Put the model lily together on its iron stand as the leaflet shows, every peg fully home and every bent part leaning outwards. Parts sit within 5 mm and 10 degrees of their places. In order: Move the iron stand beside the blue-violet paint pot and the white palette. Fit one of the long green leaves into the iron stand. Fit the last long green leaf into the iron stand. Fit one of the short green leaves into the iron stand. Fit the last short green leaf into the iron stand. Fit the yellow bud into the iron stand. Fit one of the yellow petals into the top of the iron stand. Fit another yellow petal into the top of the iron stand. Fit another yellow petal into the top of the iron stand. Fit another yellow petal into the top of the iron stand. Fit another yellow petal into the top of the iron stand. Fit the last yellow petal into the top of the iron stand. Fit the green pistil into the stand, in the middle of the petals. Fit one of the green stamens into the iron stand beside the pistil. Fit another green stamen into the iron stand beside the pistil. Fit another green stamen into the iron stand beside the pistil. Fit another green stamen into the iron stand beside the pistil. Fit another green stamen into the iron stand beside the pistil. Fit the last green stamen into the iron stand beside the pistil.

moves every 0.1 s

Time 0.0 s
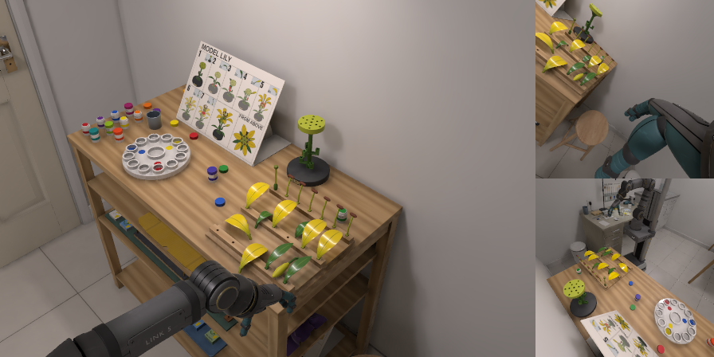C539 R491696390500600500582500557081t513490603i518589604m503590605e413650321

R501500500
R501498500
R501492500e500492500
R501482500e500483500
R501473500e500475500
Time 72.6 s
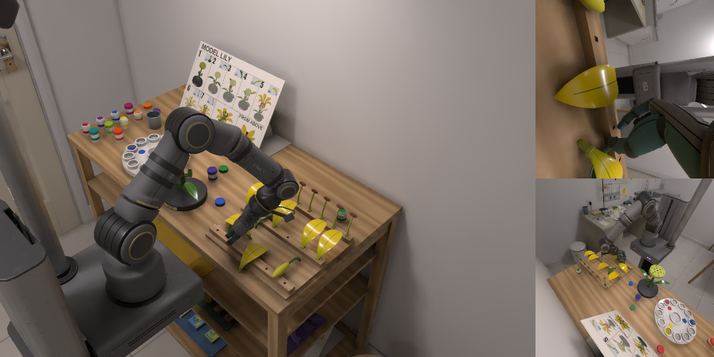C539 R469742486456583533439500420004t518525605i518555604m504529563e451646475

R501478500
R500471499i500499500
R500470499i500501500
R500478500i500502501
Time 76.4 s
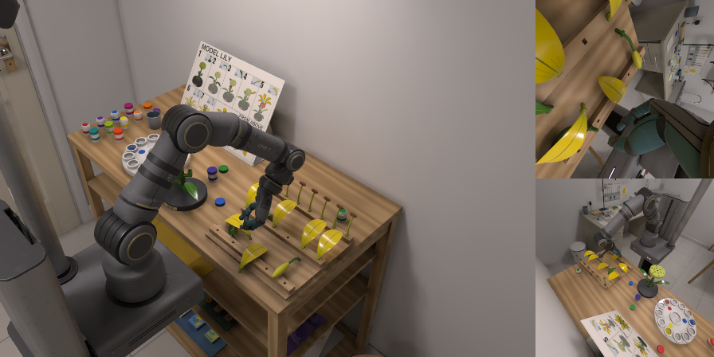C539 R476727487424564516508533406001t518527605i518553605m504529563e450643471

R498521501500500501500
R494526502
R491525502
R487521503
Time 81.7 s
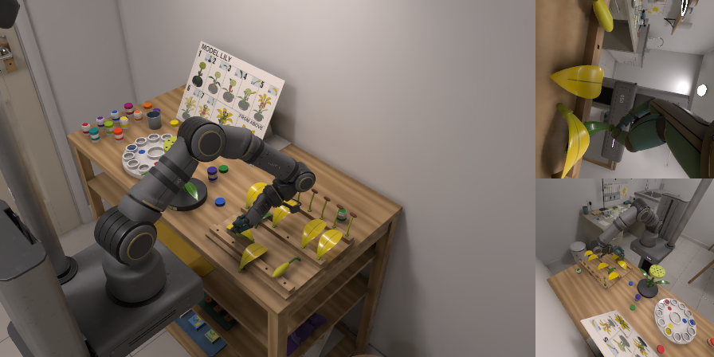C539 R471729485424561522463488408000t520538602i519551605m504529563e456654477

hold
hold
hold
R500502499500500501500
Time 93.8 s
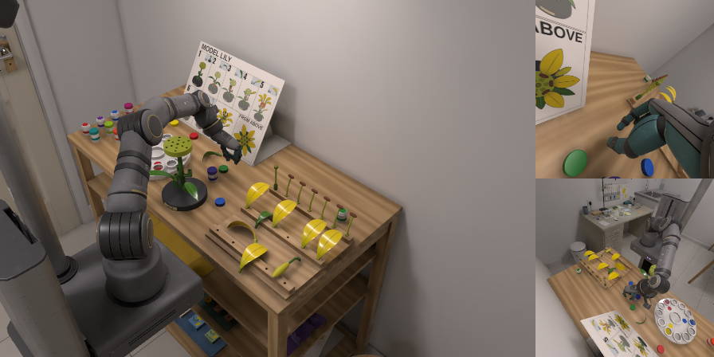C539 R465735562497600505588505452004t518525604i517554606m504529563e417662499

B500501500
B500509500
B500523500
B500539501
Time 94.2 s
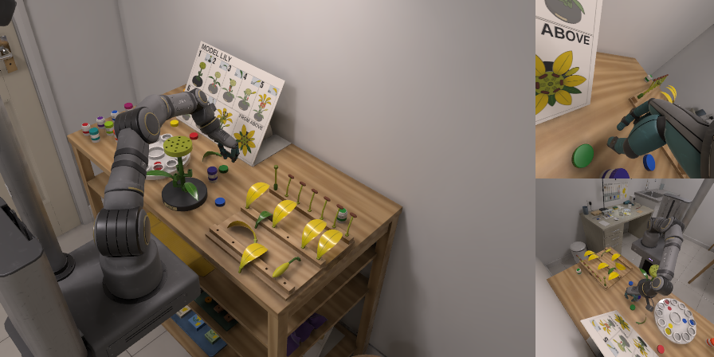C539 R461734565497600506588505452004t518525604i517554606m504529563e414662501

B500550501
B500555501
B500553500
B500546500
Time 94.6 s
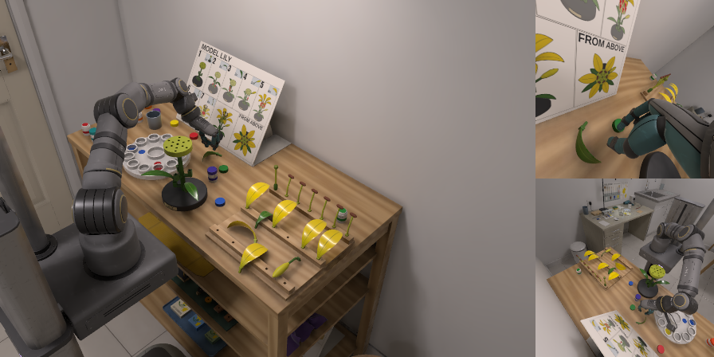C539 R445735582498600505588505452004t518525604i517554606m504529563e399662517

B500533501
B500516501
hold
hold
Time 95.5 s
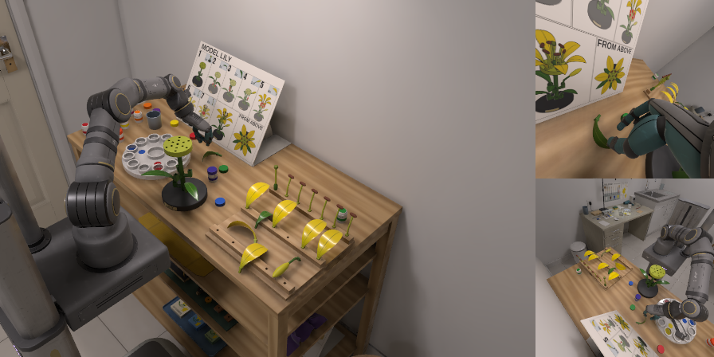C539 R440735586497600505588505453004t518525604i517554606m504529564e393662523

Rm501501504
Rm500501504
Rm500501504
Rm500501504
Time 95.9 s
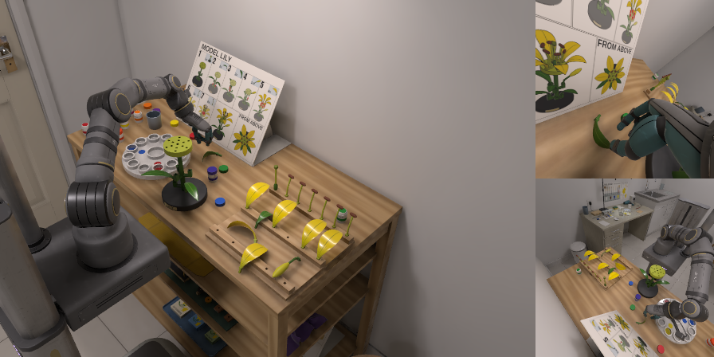C539 R440735587497600505588505453005t513525604i517554606m505530569e393662523

Rm500502504
Rm500502504
Rm500502504
Rm500502504
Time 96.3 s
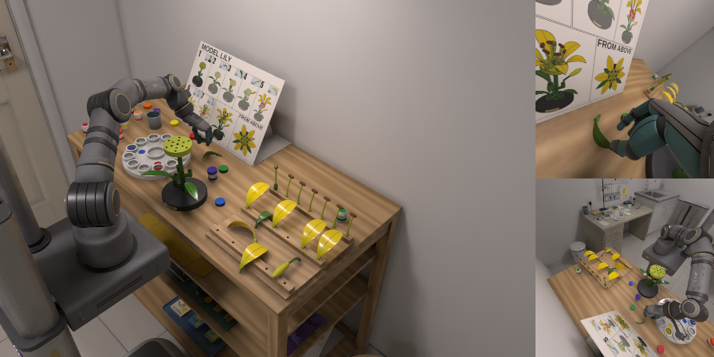C539 R440735586497600505588505453006t513524604i517554606m505532574e393662523

Rm500502504
Rm500502504
Rm500502504
Rm499503504
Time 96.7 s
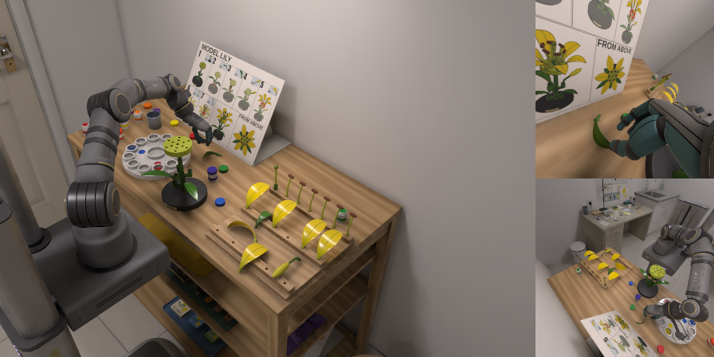C539 R440735586497600505588505453008t513524604i517554606m505535579e393662523

Rm499503504
Rm500497500
Rm500503504
hold
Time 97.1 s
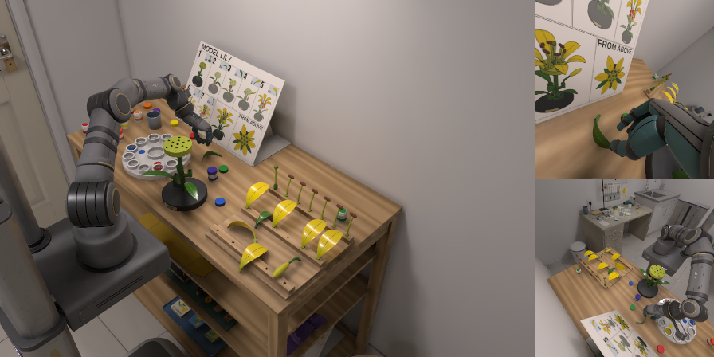C539 R440735586497600505588505453008t513524604i517554606m504536583e393662523

Rm500503504
Rm500503504
Rm500504503
Rm500504503
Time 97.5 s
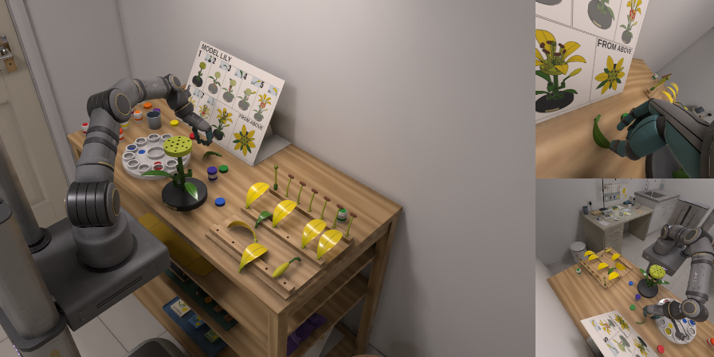C539 R440735586497600505588505453011t513524604i517554606m504541588e393662523

Rm500504503
Rm500503503
hold
Rm500501502
Rm500501502
hold
Rm500501502
hold
R501501499m500501502
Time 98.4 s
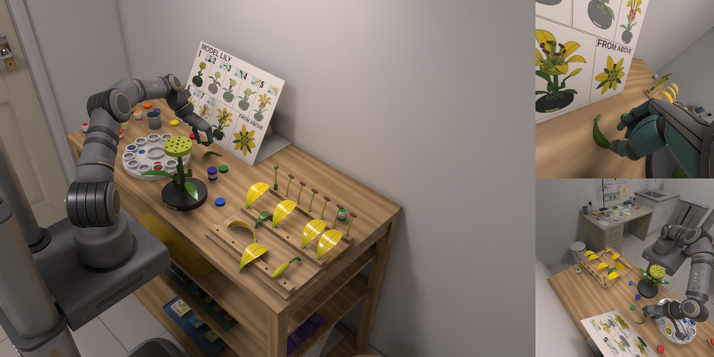C539 R440735586497600505588505453013t513524604i517554606m504546594e393662523

R502509499m500501502
R503517499500500501500m500501502
R503523499m500501502
R502524500m500501502
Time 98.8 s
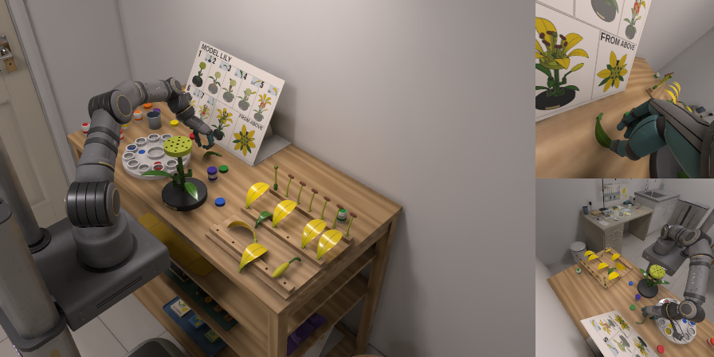C539 R441739586497600505588505453014t513524604i517554606m504547596e393664524

R501522500m500501502
R500519500m500501502
R500516500m500501502
R500513500m500502502
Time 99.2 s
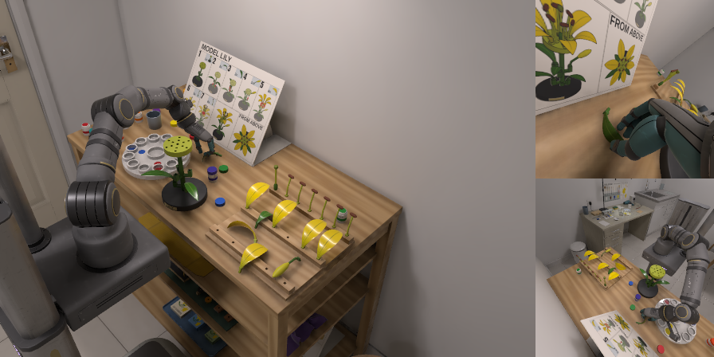C539 R441745587497600505588505453015t513524604i517554606m504549599e394668525

R501508500m500502502
Rm500502502
hold
Rm500501502
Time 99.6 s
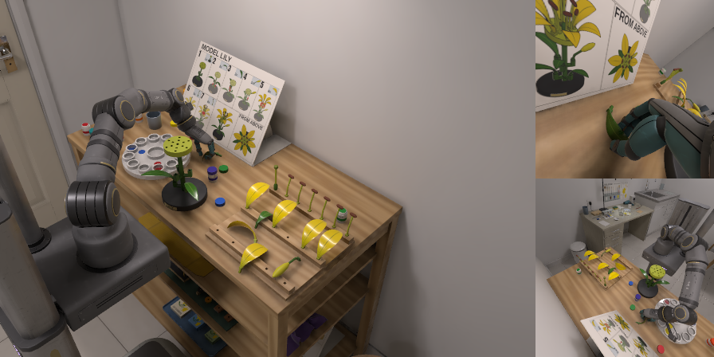C539 R441747587497600505588505453016t513524604i517554606m504551602e394669526

Rm500501502
Rm500501502
Rt500505500i500496500m499496500
Rt501512497i501493498m500493497
Rt501512497i501493498
Rt502512496i500493497m500494496
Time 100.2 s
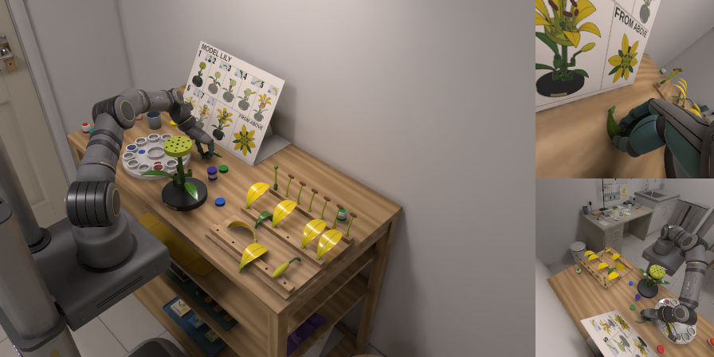C539 R441747587497600505588505453002t513533603i518548604m504546601e394669526

Rt502511496i499493497m500494496
Rt502512495m500494496
Rt501512495i499493497
hold
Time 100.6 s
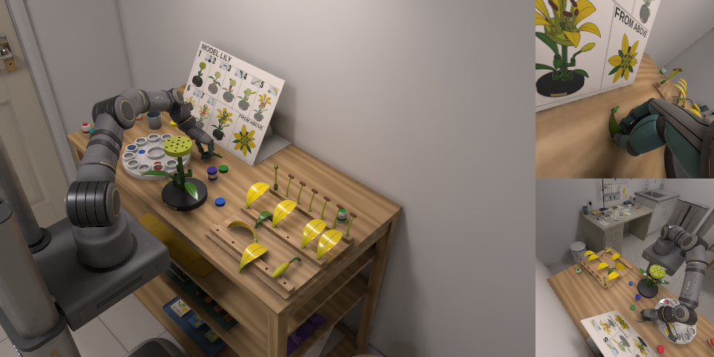C539 R441747587497600505588505453000t514534602i518547604m503544599e394669526

hold
Rt500512495
hold
hold
R500490499
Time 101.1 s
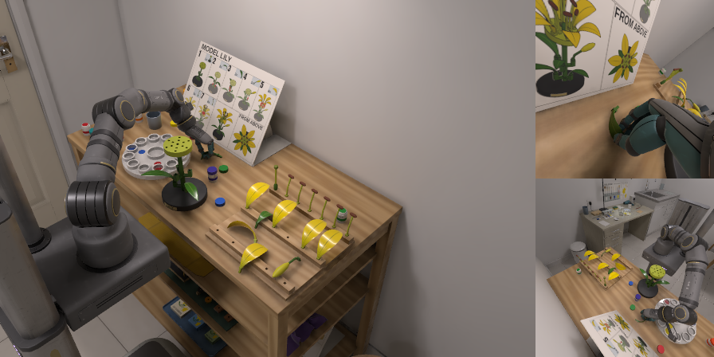C539 R441747587497600505588505453000t513534603i517547604m503544599e394669526

R500480499
R501472499
R501469499
R501471499
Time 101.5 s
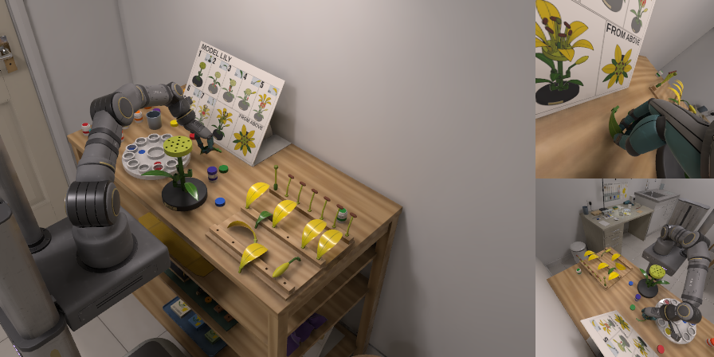C539 R441741587497600505588506453000t513534603i517547604m503544599e394666524

R500474500
R500482499
hold
R501495499
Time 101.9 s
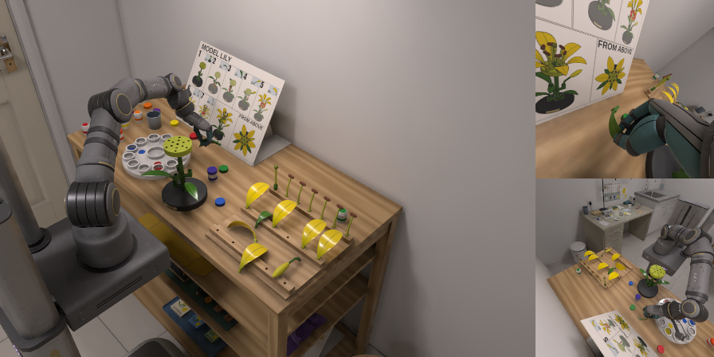C539 R441734587497600505588506453000t513534603i517547604m503544599e393663523

hold
hold
hold
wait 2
R507493491499501505500
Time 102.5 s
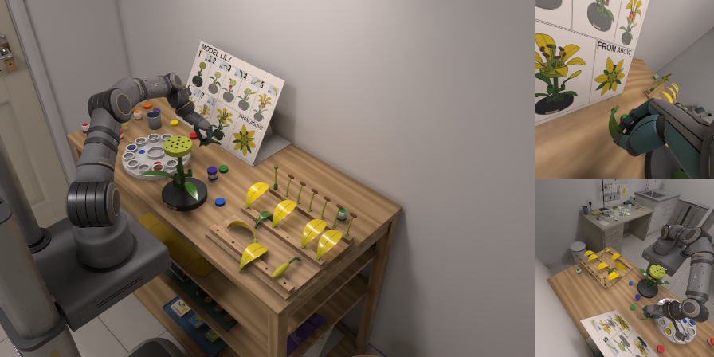C539 R441734587497600505588505453000t513534603i517547604m503544599e394662523

R514486482498502511500
R522480471498504518500
R527477462499505523500
R529476454500505528500
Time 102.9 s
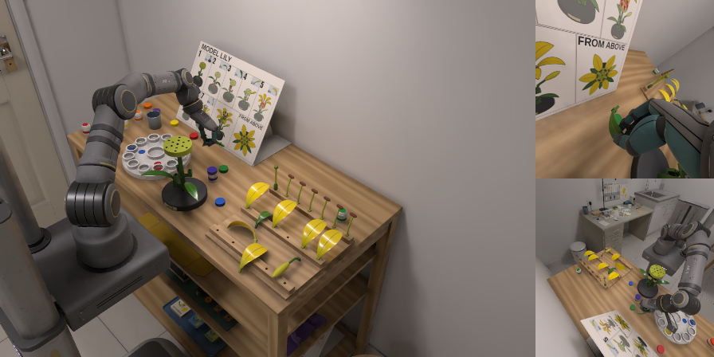C539 R445729580482598504584518450000t513534603i517547604m503544599e399656520

R530476448502504531500
R530476443505504532500
R529476439508503532500
R527476435511503531500
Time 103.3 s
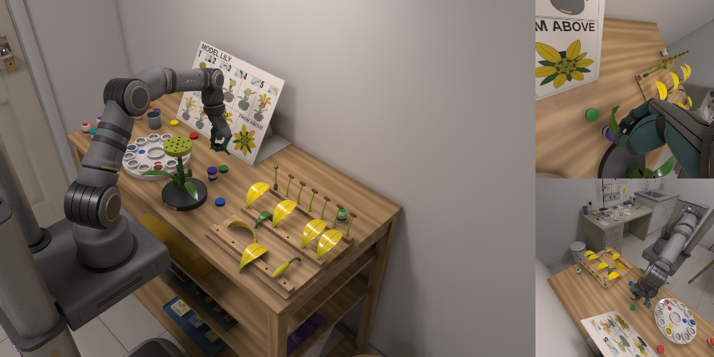C539 R453721563451587510571546447000t513534603i517547604m503544599e411646510

R525477431513502529500
R521480426516501527500
R516483422518500524500
R508487419519500521500
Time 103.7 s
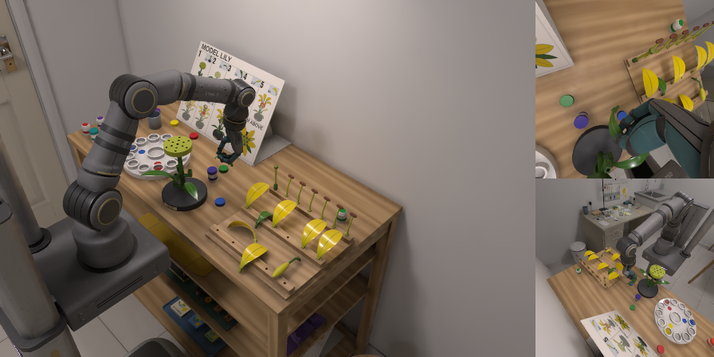C539 R459714541428566523553573456000t513534603i517547604m503544599e418637495

R500490419520501519500
R487493423521501517500
R476493430523503516500
R463493443523504515500
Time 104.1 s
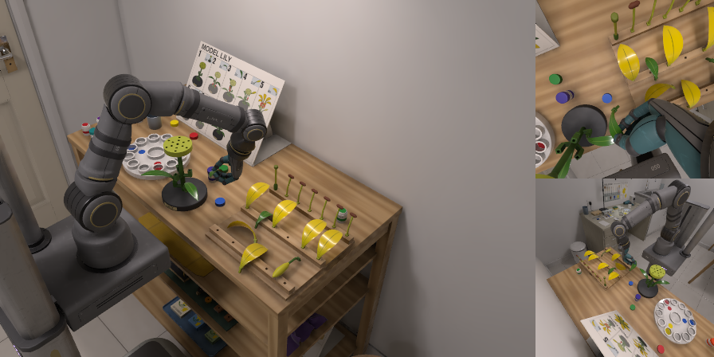C539 R456711517418544537537589474000t513534603i517547604m503544599e418631481

R454492456523507514500
R448493472522509514500
R446494484521510514500
R451501494518511513500
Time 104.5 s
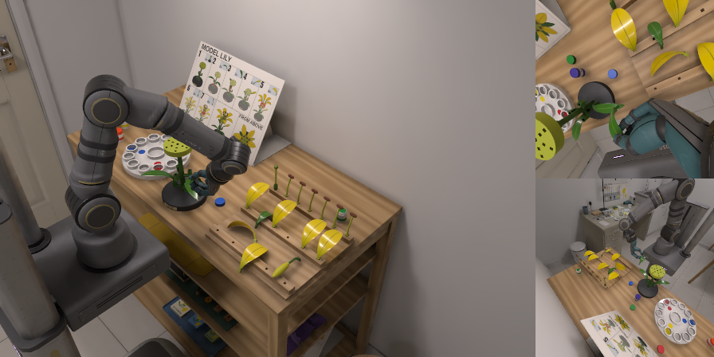C539 R441708507417521552522598495000t513534603i517547604m503544599e410626471

R459506500515510511500
R473508502509507508500
R486505502
hold
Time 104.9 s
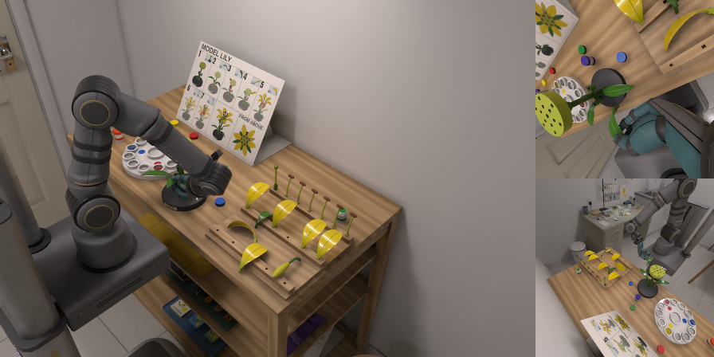C539 R430709507421506561512599507000t513534603i517547604m503544599e408625468

hold
R500500501500500500500
R500500500
hold
B500501500
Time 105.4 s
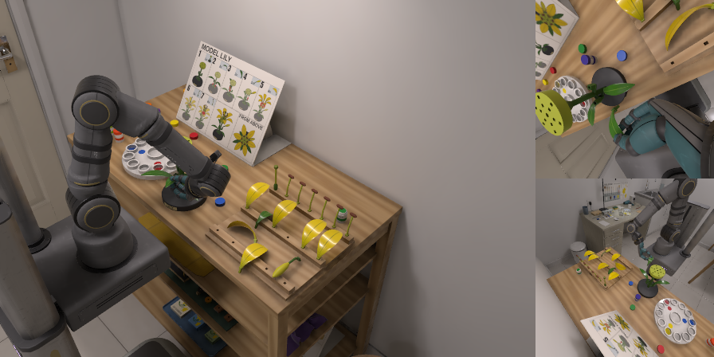C539 R430709507421505562512599507000t513534603i517547604m503544599e408625468

B500510500
B500525500
B500537500
B500540499
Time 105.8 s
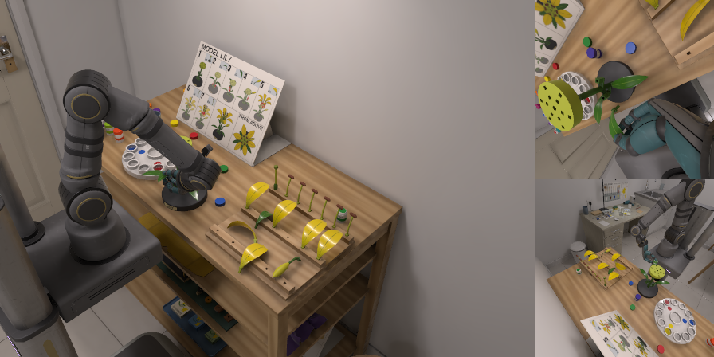C539 R422709515421505562512599507000t513534603i517547604m503544599e401625474

B500532499
B500516500
hold
hold
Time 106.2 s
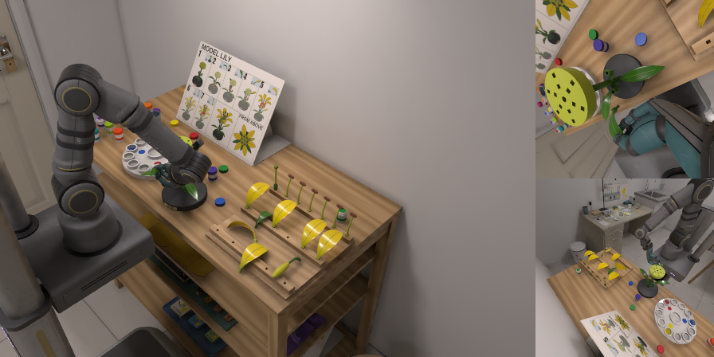C539 R418709519421505562512599507000t513534603i517547604m503544599e396625480

hold
hold
R500500501
hold
hold
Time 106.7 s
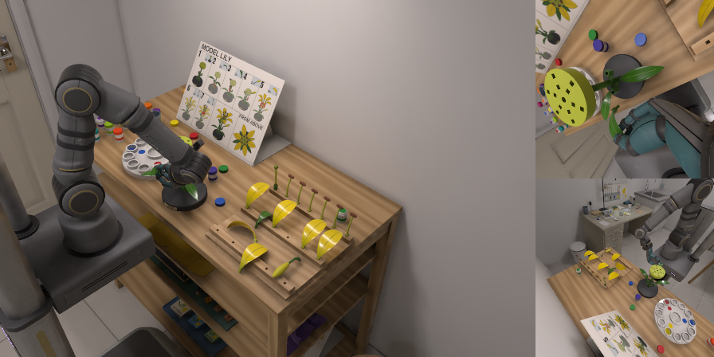C539 R418709519421505562512599507000t513534603i517547604m503544599e396625480

R505502506500500501500
R509504511501501502500
R511506515
R511506516502502502500
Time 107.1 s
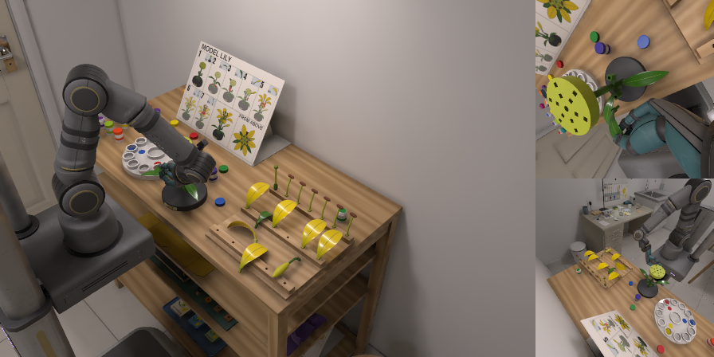C539 R420711522422503562511599508000t513534603i517547604m503544599e399626482

R510506513501502502500
R508506510
hold
R503503503
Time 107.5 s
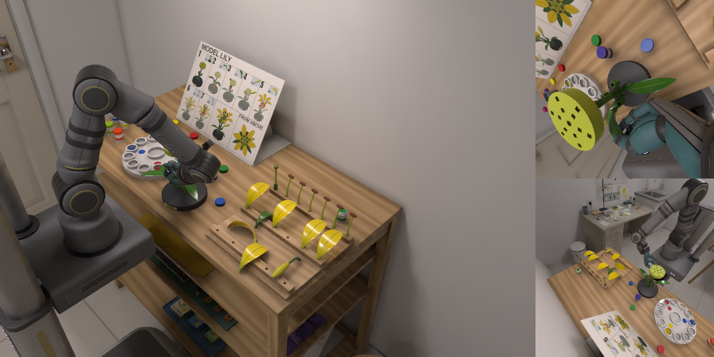C539 R422712526423502563509599508000t513534603i517547604m503544599e402627485

hold
R501500501
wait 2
R500500500501500501500
R500501501
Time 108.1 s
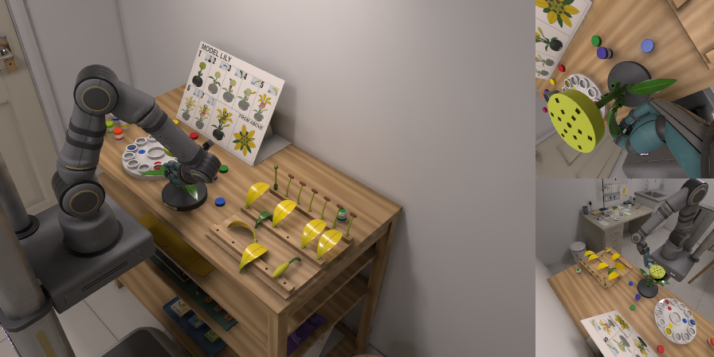C539 R423712526423502563509599509000t513534603i517547604m503544599e403628485

R500503501
R501504501
R501505500
R501505500
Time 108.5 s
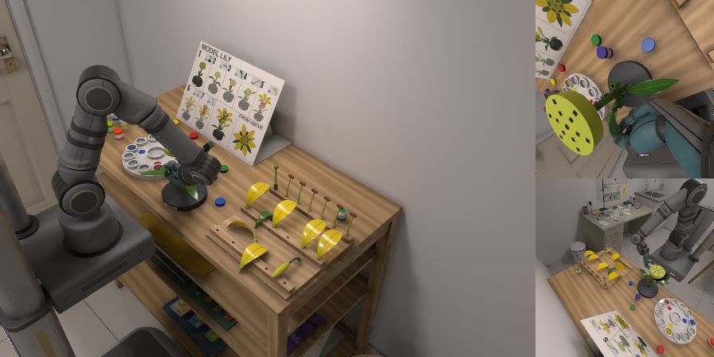C539 R423713526423500563508599509000t513534603i517547604m503544599e404628486

hold
hold
hold
hold
R500502500
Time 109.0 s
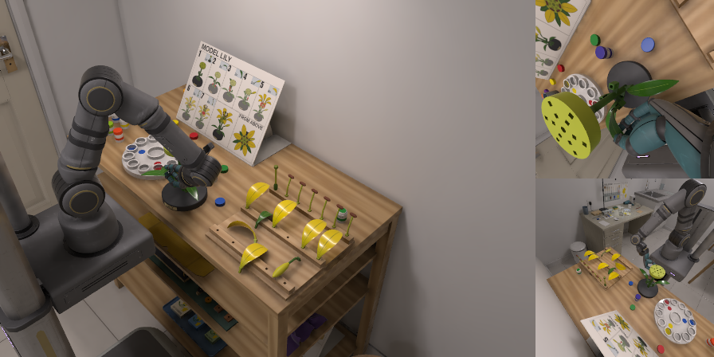C539 R423714526423501563508599509000t513534603i517547604m503544599e405629486

R500504500
R500506500
R501507500
R501508500
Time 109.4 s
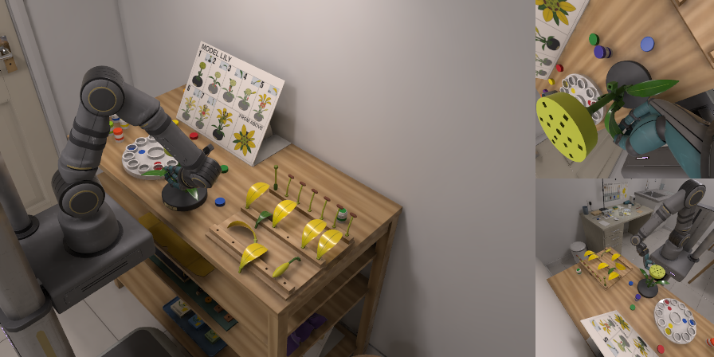C539 R422716526423501563508599509000t513534603i517547604m503544599e406629487

R501507500
hold
hold
hold
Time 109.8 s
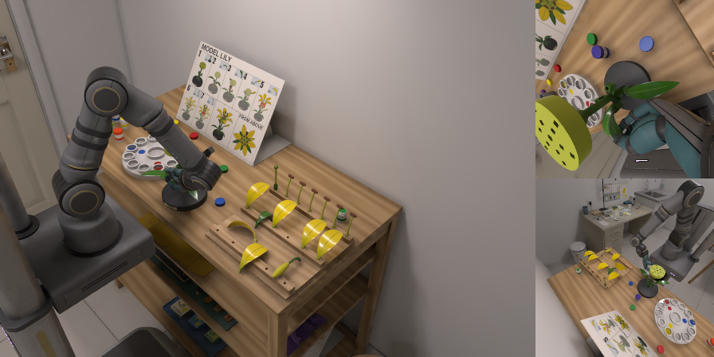C539 R423718526423501563508599509000t513534603i517547604m503544599e407630487

hold
Rt501496500i500503500m500505502
Rt502495500i499503500m500504501
Ri499503500m500504500
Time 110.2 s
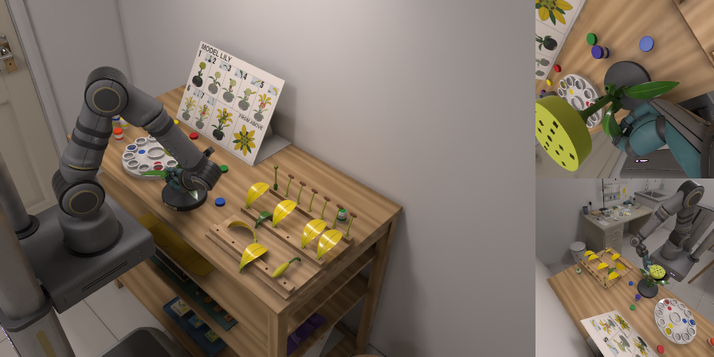C539 R423718526423501563508599509006t514531603i517549604m503548600e407630487

Rt500494500i499503500m500504501
Rt499495501i500504500m500507503
Rt498496501i501504501m500504502
Ri501502501m500502502
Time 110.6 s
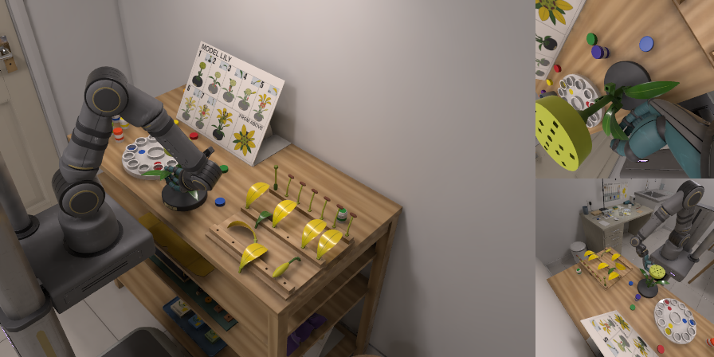C539 R423718526423501563508599509016t513525604i517554604m503553603e407630487

Rt499499501
hold
Ri500500501m500500502
hold
Rm500501501
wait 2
R509499495t500497500i500503500m500503500
R516497490
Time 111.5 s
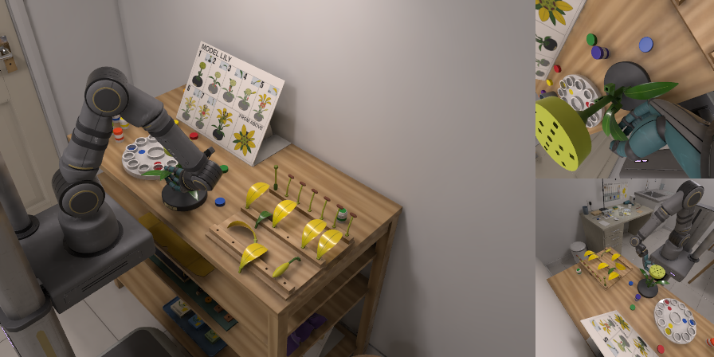C539 R424718525423501563508599509020t513523604i517556605m503556605e407630487

R521490487t500497500
R521482488501499500500
R518474490503496498500
R517470493505492495500
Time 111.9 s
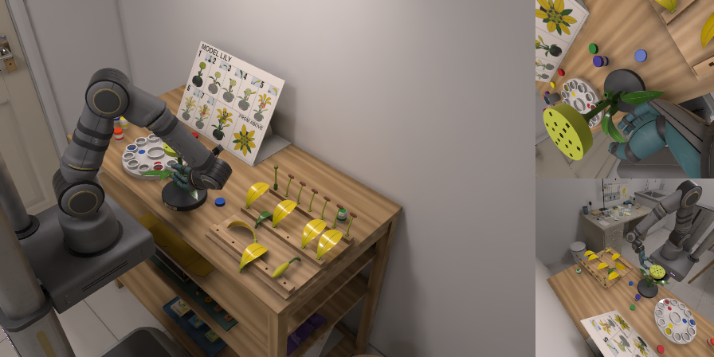C539 R430712522421501562509599511024t513521604i517557605m503557605e408630486

R519476495509486490500
R522487496513480485500
R525498496517475481500
R527505495519472479500
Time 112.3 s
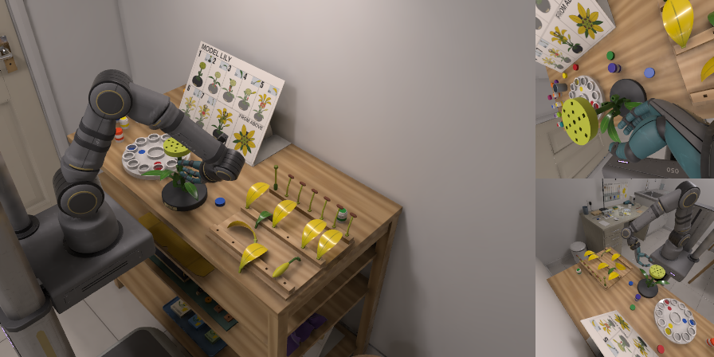C539 R436708519411507544521594527024t513521604i517557605m503557605e410631486

R527509495520471478500
R528510495520470477500
R527510495520470477500
R527510494520470477500
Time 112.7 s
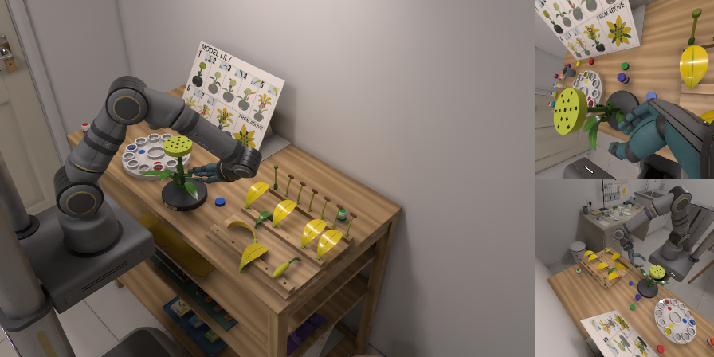C539 R444712517404524517529579554024t513521604i517557605m503557605e417636488

R526510494521470477500
R526510494520470477500
R526510494520470477500
R525509494520470477500
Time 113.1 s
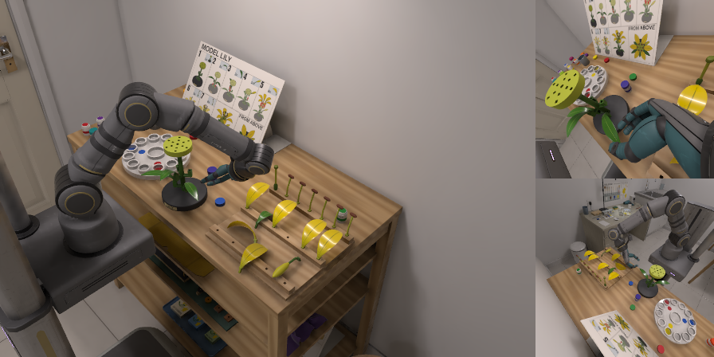C539 R452716514411546494525557578024t513521604i517557605m503557605e422639488

R525509494520470477500
R524509493521470477500
R524510493520470477500
R524510492520470477500
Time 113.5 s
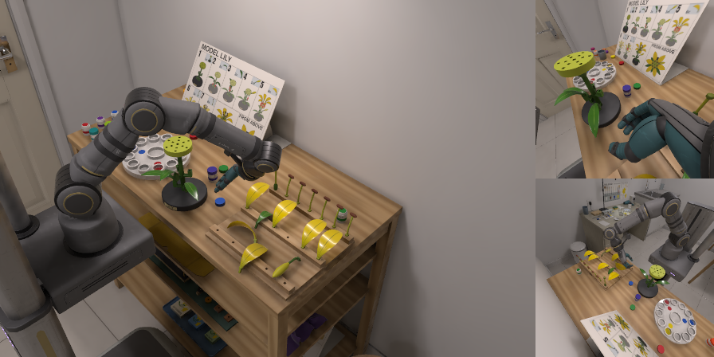C539 R461719511430569481508534594024t513521604i517557605m503557605e425642487

R524510492520470476500
R524510491520470476500
R523510491521470476500
R523511491520469477500
